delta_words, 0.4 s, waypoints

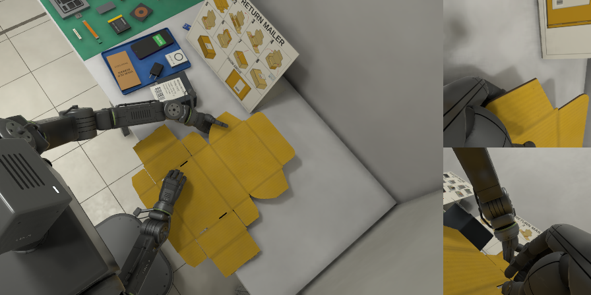R -39 1141 343, 23 64 73, 20 -77 61, 3, tips 12 31 104, 18 47 105, 4 47 106, -10 47 102, -23 49 92. L 134 1108 517, 91 -15 -38, -28 -91 -32, 27, tips 13 -22 104, 18 -61 105, 4 -63 105, -10 -63 102, -23 -64 91. Base. Camera 1934, 10 93 36, 99 -11 0

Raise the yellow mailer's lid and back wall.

R right 1 down 29 away 14 tipaway 0 open 1t500499501i500500500m500500500r500500500l500500500 L left 3 up 4 near 2 tipaway 2 cw 1 tipright 3 open 4t500505501i500499500m500502500r500502500l500501500 B500500500
